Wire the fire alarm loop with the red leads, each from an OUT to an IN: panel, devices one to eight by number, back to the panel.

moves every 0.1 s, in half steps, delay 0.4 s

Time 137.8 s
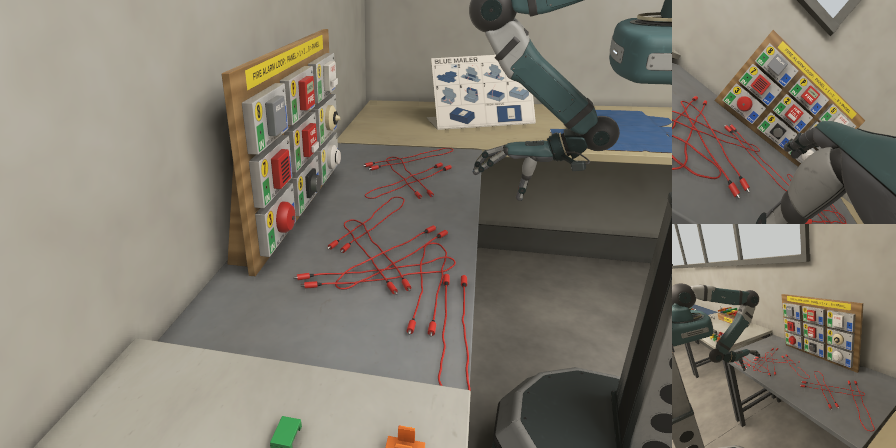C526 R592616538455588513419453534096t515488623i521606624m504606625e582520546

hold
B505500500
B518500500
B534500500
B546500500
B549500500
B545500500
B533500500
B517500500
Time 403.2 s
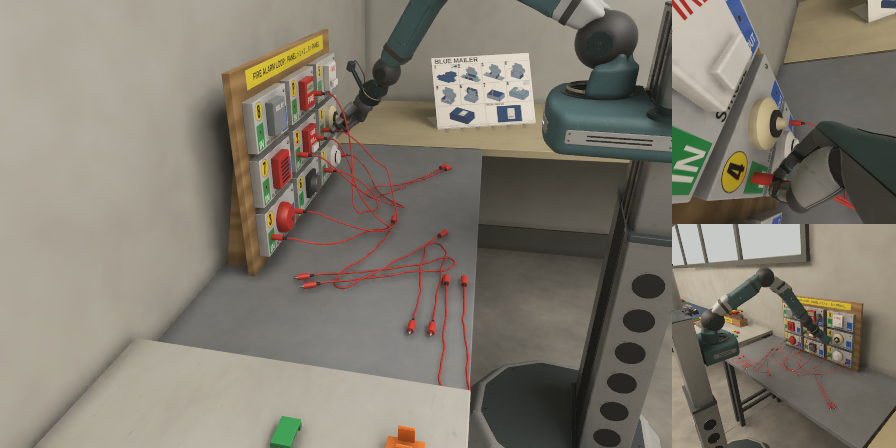C526 R495604623419557487526556579000t514538623i516555625m506544566e576492571

R484496501
R492498500
R497500497501500501500
R502500496t501503500i501495499
R502500496t500501500i500499500
Rt499499500i500501500
Rt499497500i499503500
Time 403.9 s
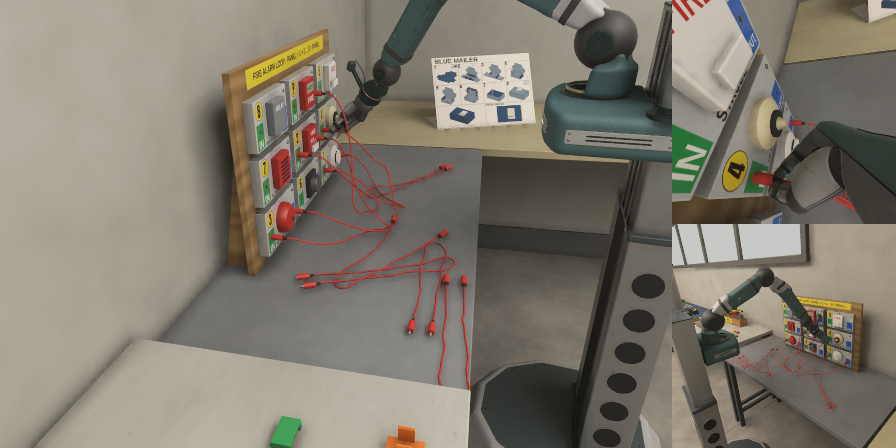C526 R495604623419557487526556579000t514537623i516556625m506544568e576492571

Rt499495500i499505500
Rt500494500i499509499m500500502
Rt501495500m500499503
Ri500504500m500499504
Rt501498501
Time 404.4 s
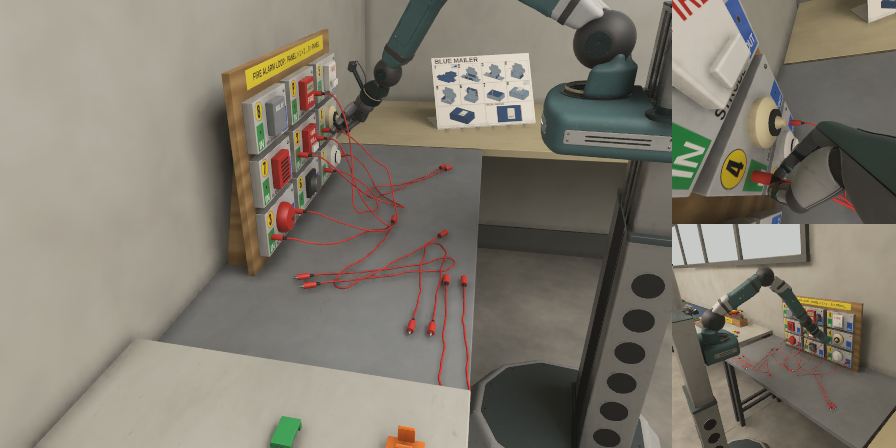C526 R496604622418556487526556579000t514536624i516558626m506544568e576491571

Rm500500502
Rm500500502
hold
hold
R517490501500502500500
R535482503500504500500
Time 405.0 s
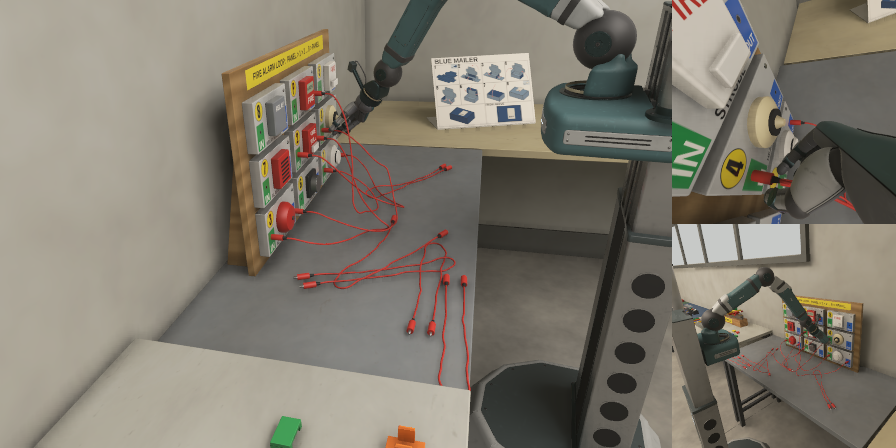C526 R496604622418556487526556579011t515529625i515566626m507543574e576492571

R551478497500506500500
R561482490500506500500
R573486485500506500500
R583488484503504497500
R587494494509494492500
R583500508516484485500t501499500
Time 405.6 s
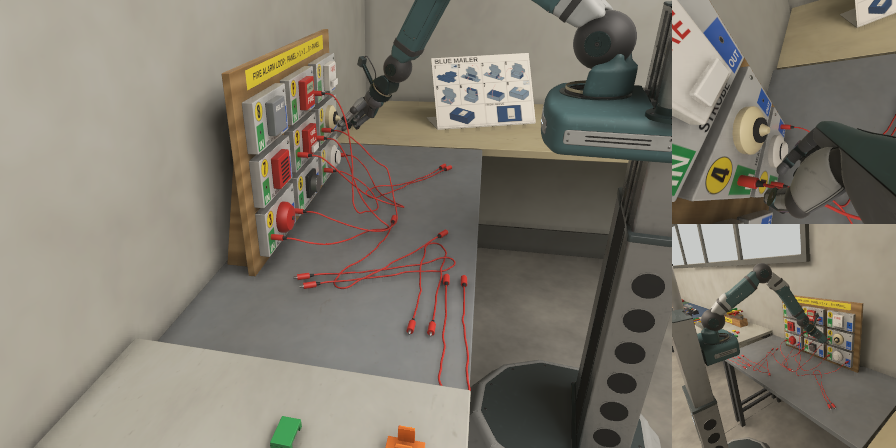C526 R504601622418556490528556578011t515529625i515565626m507543574e580487570

R578510529525472477500
R574516546533462467500t500499500i499501500
R573520556534456463500i500501500
R572522558536454459500t500499500
R572522558534452458500
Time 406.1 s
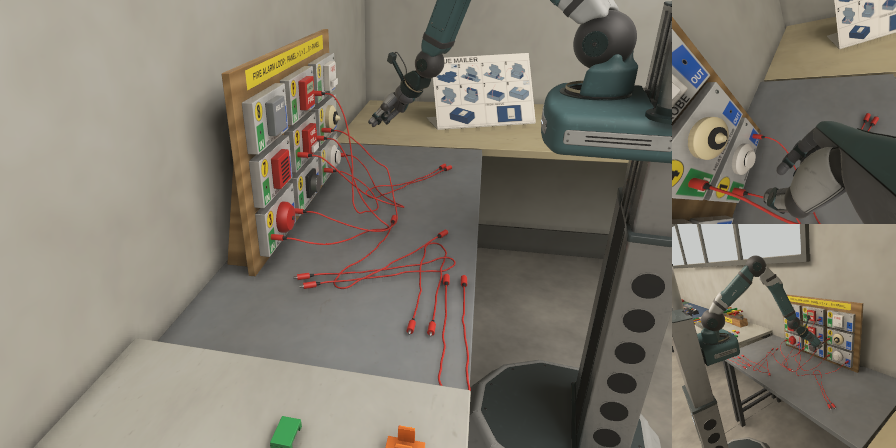C526 R527599621423563491528545585011t515528625i515565626m507543574e589477570

R572524558534452458500t500499500i500501500
R573530556533450456500
R571536554532450455500
R570542555529452455500
R570552553526452454500
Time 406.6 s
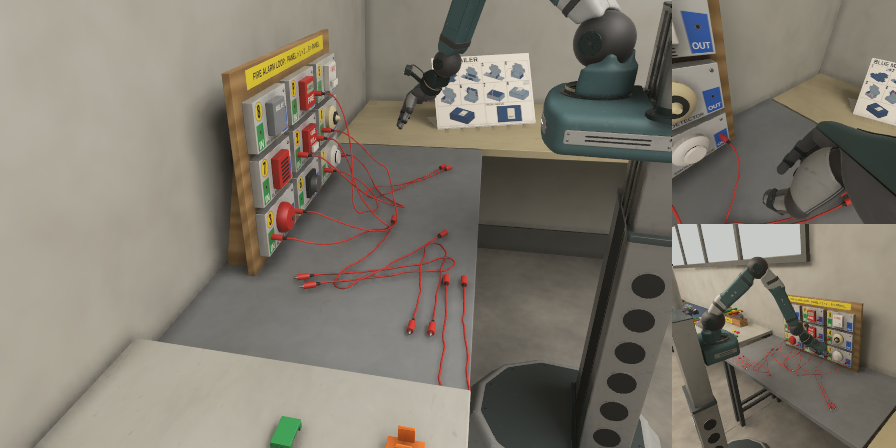C526 R547606636456589490497510599013t515527625i515566626m507543574e597479578

R569560551526452454500
R567566550525454456500
R564570547523456457500
R560570542519462461500
R547566533513474472500
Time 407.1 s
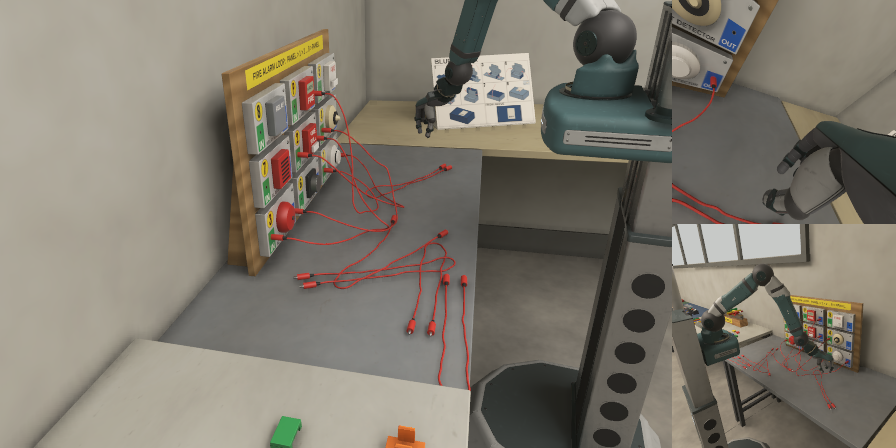C526 R568618651499600506452494588013t515527625i515567626m507543574e602487589

R533558524509486483500
R519536512505494493500
hold
hold
R500498500500500500500
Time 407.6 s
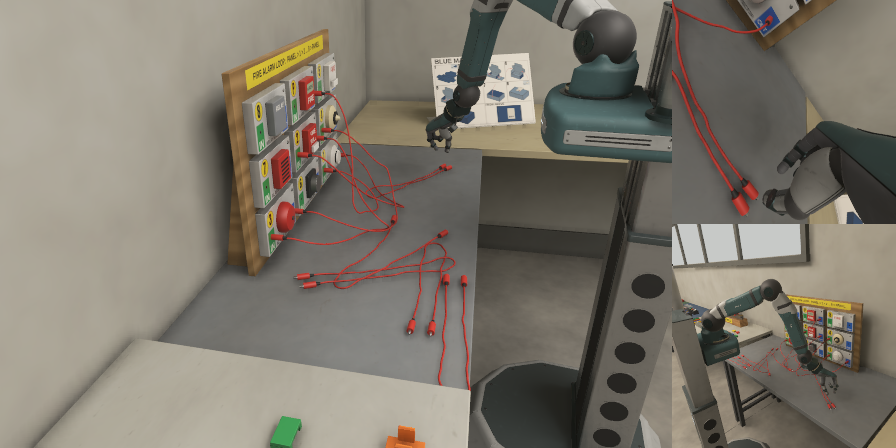C526 R584637662526593526426502567013t515527625i515567626m507543574e605503600

R500500500
hold
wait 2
R495518510t500504499i500497499m500500499
R489536518m500500498
R489538518m499500500
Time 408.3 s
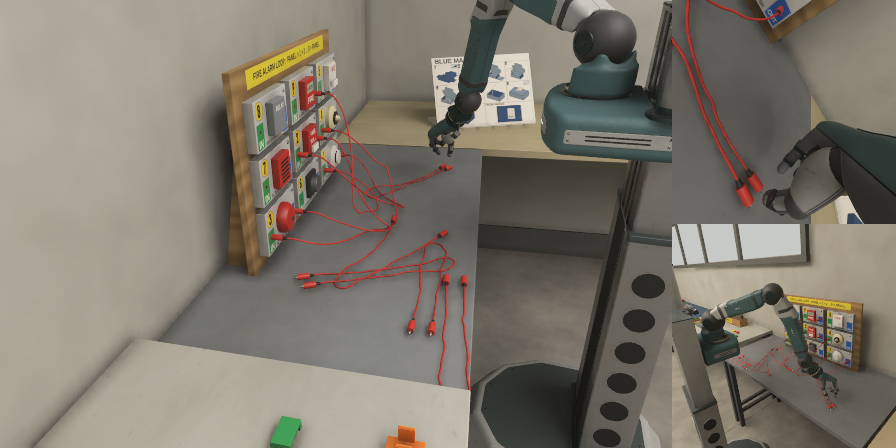C526 R585640664528592528425503566013t515527625i515567626m507543574e606507602

R492528510i500499500m500500499
R497522503m500500498
R500518500
R501514499m500500498
R503512497
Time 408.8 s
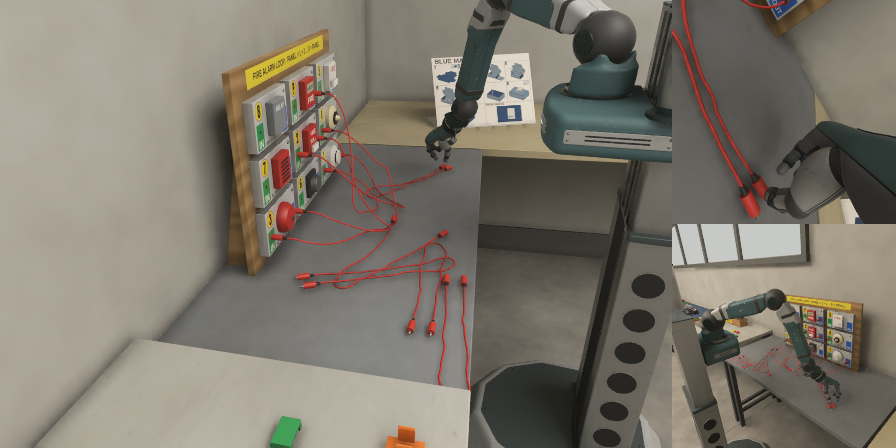C526 R584646667528592528425503566008t515530624i516564625m506543573e605513604

R504512496
R503512497
hold
hold
hold
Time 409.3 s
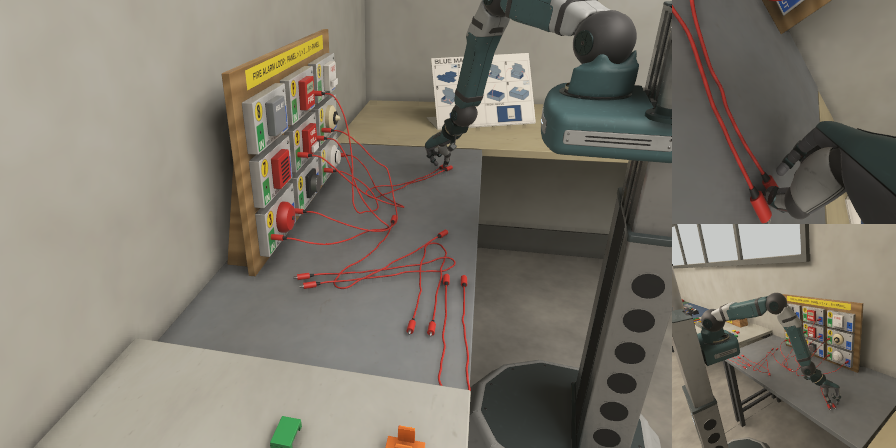C526 R584651666528592528425503566008t515531624i516564625m507543571e605518605

hold
hold
hold
hold
hold
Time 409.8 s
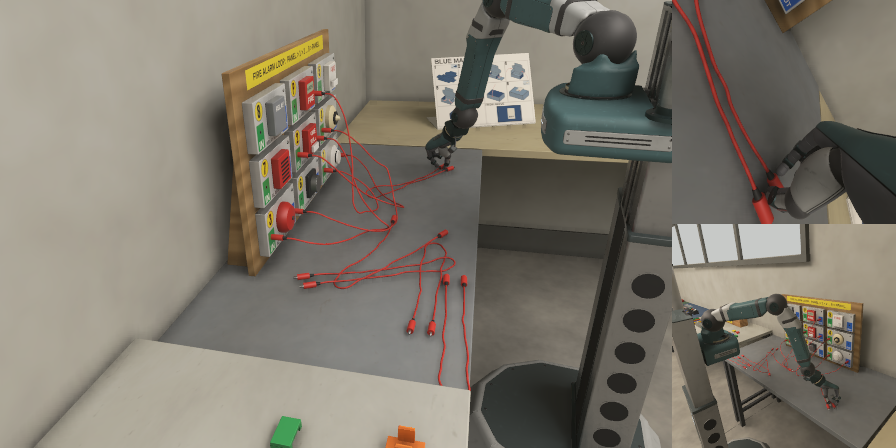C526 R584652666528592528425503566008t515531624i516563625m507543571e605519606

hold
hold
hold
hold
hold
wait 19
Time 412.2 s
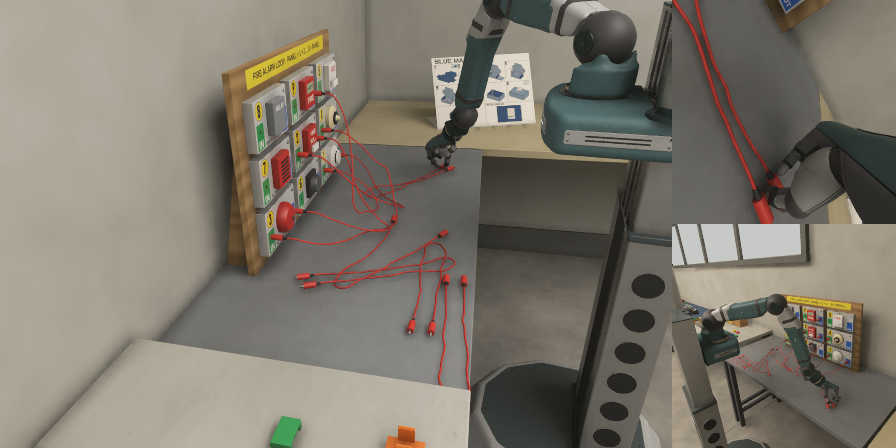C526 R584652666528592528425503566008t515531624i516563625m507543571e605519606

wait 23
R499502499512486492500
R494504497525472483500
R493504495529468479500
R496504496531470480500
R497504497533472480500
R496506496533476483500
R497504497522486491500
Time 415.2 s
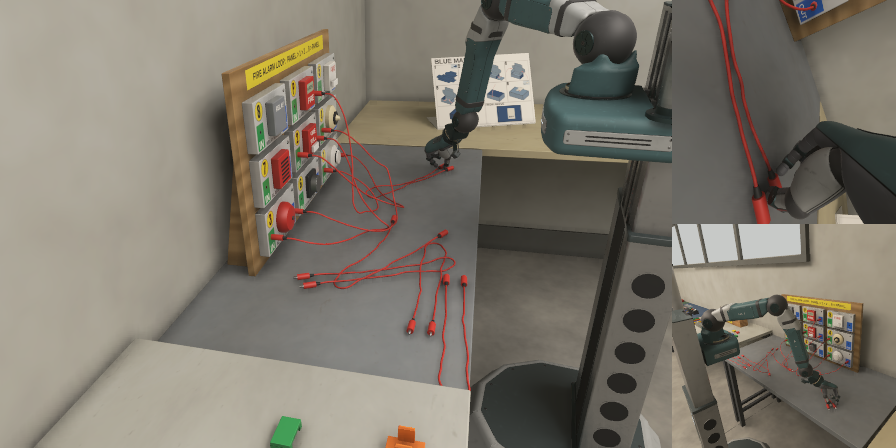C526 R584652666530586542417502555008t515531624i516563625m507543571e604520606

Rt500502501i500498501m500500504
R500500500
Rt500503500i500496500
Rt500505500i500494500
Rt500505500i501494500
